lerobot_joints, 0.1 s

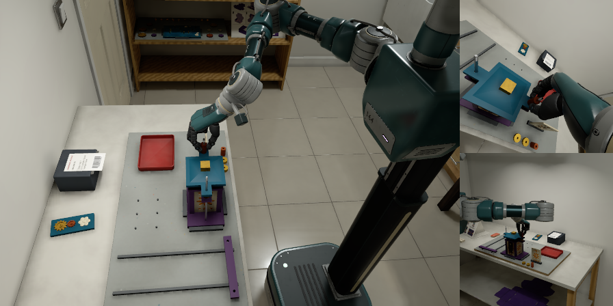R joints 85 60 -101 125 41 -71 83, 496 -167 202, -1 1 -100, 99 -11 -1, 10, tips 15 35 124, 24 59 125, 6 60 125, -10 40 63, -21 39 57. Torso joints 785. Base. Camera 609 552 916, -18 -68 -71, -98 20 6
{"j1.pos": 84.9, "j2.pos": 59.6, "j3.pos": -101.2, "j4.pos": 124.9, "j5.pos": 41.5, "j6.pos": -70.6, "j7.pos": 83.1, "grip.pos": 10, "thumb_x.pos": 15.2, "thumb_y.pos": 34.6, "thumb_z.pos": 124.3, "index_x.pos": 24.0, "index_y.pos": 59.2, "index_z.pos": 125.3, "middle_x.pos": 5.9, "middle_y.pos": 59.6, "middle_z.pos": 124.9, "ring_x.pos": -9.7, "ring_y.pos": 40.2, "ring_z.pos": 63.1, "little_x.pos": -21.0, "little_y.pos": 39.0, "little_z.pos": 57.2, "t1.pos": 785.0, "forward.pos": 0.0, "left.pos": 0.0, "turn_left.pos": 0.0}

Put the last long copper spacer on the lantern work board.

{"j1.pos": 84.9, "j2.pos": 59.5, "j3.pos": -101.2, "j4.pos": 124.8, "j5.pos": 41.5, "j6.pos": -70.6, "j7.pos": 83.1, "grip.pos": 0, "thumb_x.pos": 15.8, "thumb_y.pos": 46.0, "thumb_z.pos": 121.0, "index_x.pos": 23.0, "index_y.pos": 53.3, "index_z.pos": 123.3, "middle_x.pos": 5.7, "middle_y.pos": 55.5, "middle_z.pos": 123.6, "ring_x.pos": -9.8, "ring_y.pos": 40.3, "ring_z.pos": 60.9, "little_x.pos": -20.4, "little_y.pos": 40.0, "little_z.pos": 55.1, "t1.pos": 785.0, "forward.pos": 0.0, "left.pos": 0.0, "turn_left.pos": 0.0}
